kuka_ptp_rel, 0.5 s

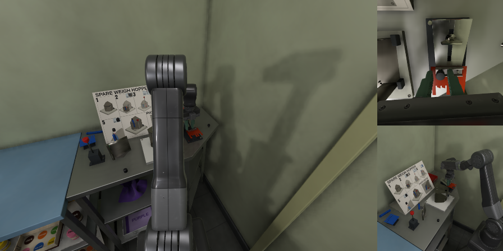R joints 11 41 71 0 69 154, 599 -172 81, 0 0 -100, 26 -97 0, 27. Torso joints 423. Base. Camera -82 -19 601, 79 -17 -59, -21 -98 0

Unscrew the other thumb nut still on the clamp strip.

PTP_REL {A1 -0.03, A2 0.04, A3 -0.08, A4 0.06, A5 0.09, A6 10.84}
GRIP(9.6)
